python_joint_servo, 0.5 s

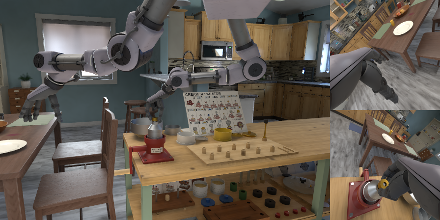R joints -32 16 118 3 -50 19, 308 -343 999, -1 1 -100, 99 -12 -1, 24, tips 15 27 124, 22 65 125, 5 66 125, -12 43 56, -28 40 51. L joints 34 -19 55 157 54 -167, 641 -27 1046, 0 0 -100, -100 0 0, 96, tips 15 12 123, 26 -105 124, 5 -106 125, -16 -106 122, -40 -102 103. Torso joints 712. Base. Camera 24 682 1241, 22 -96 -19, -97 -23 0
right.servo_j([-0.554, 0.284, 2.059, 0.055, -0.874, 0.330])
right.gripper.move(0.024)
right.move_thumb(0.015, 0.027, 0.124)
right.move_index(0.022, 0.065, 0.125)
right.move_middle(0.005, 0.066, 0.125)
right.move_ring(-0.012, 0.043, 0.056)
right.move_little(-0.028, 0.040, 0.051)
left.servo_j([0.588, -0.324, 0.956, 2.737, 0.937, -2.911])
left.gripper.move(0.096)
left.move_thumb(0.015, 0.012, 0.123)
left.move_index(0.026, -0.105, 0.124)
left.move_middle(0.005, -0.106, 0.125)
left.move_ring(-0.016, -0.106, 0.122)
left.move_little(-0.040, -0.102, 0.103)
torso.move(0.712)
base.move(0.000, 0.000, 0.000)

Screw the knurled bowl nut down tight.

right.servo_j([-0.317, -0.094, 1.846, -0.724, -1.373, 1.368])
right.gripper.move(0.009)
right.move_thumb(0.017, 0.045, 0.119)
right.move_index(0.021, 0.056, 0.123)
right.move_middle(0.005, 0.058, 0.122)
right.move_ring(-0.012, 0.042, 0.056)
left.servo_j([0.588, -0.325, 0.955, 2.735, 0.936, -2.910])
